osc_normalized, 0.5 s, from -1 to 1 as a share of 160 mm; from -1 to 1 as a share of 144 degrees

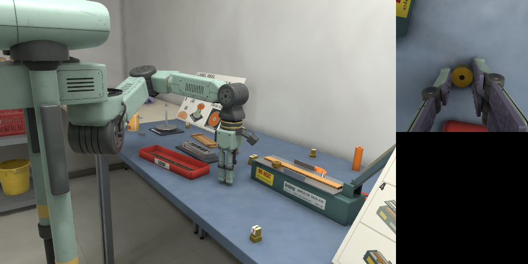R 587 -95 876, 0 0 -100, -92 -38 0, 25. Base. Camera 17 -745 1246, 55 79 -27, 82 -56 2

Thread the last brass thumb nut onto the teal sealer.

[0.019, -0.025, 0.516, 0.000, -0.001, 0.120, 0.72, 0.000, 0.000, 0.000]
